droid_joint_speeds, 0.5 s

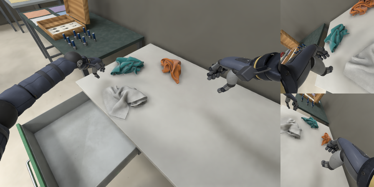R joints 66 79 -51 133 68 -67 40, 471 -269 1092, 17 5 -98, 95 26 17, 42, tips 15 18 124, 21 75 125, 4 75 125, -12 76 121, -27 78 109. L joints 66 36 -66 66 59 -44 11, 740 235 916, 17 -2 -99, -94 31 -17, 36, tips 15 -21 124, 21 -72 125, 4 -72 125, -13 -73 122, -27 -75 109. Torso joints 707. Base. Head 0 48. Camera 129 0 1417, 67 0 -74, 0 -100 0

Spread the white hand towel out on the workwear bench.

[0.00, 0.00, 0.00, 0.00, 0.00, 0.00, 0.00, 0.56, 0.000, 0.000, 0.000, 0.000, 0.000, 0.000, 0.000, 0.000, 0.000, 0.000, 0.000, 0.000, 0.000, 0.000, 0.000, 0.11, -0.11, 0.08, -0.27, 0.63, -0.40, -1.03, 0.62, 0.000, 0.000, 0.000, 0.000, 0.000, 0.000, 0.000, 0.000, 0.000, 0.000, 0.000, 0.000, 0.000, 0.000, 0.000, -0.001, 0.000, 0.000, 0.000, 0.00, 0.00]
